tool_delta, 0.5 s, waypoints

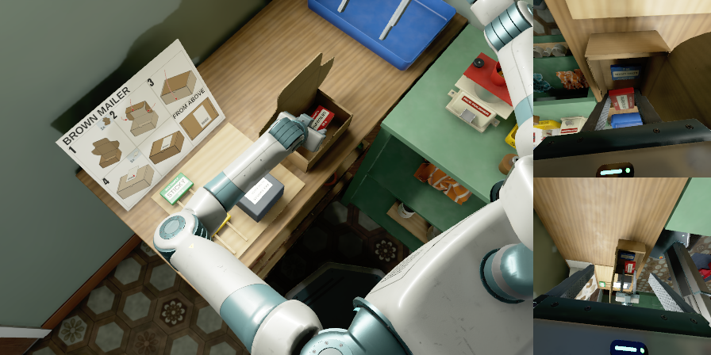R 268 917 805, -38 82 -43, 75 0 -66, 128. L 146 1105 583, 36 78 50, -81 1 58, 54. Base. Camera 2069, 1 93 36, 100 -1 0

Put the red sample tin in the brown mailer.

R500500500 L539505556500500500489 B500500500
